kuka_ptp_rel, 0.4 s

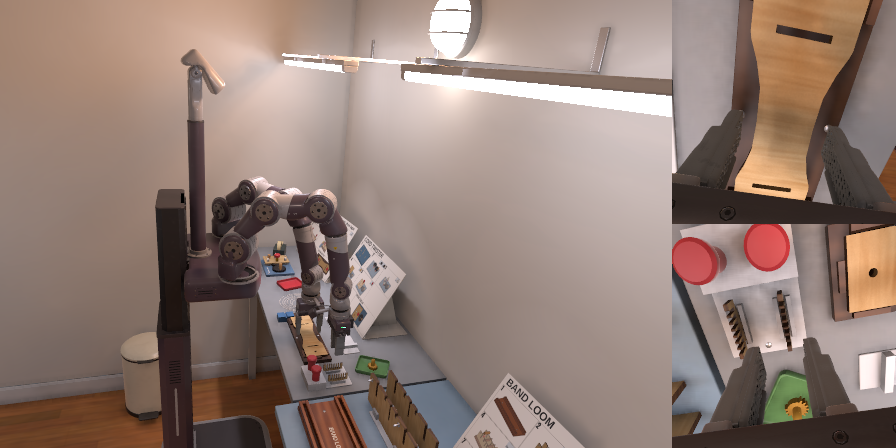R joints 24 35 34 100 1 10 -25, 370 -326 98, 1 0 -100, -1 100 0, 34. L joints -49 52 28 81 -1 18 140, 327 -116 46, 0 1 -100, -100 -1 0, 68. Torso joints 825. Base. Camera -86 -1591 992, 30 90 -32, 95 -29 7

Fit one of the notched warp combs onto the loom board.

R: PTP_REL {A1 0.08, A2 0.22, A3 0.04, A4 -0.16, A5 0.01, A6 -0.08, A7 -0.09}
L: PTP_REL {A1 4.49, A2 -11.35, A3 2.52, A4 10.47, A5 -0.14, A6 -1.88, A7 -9.63}
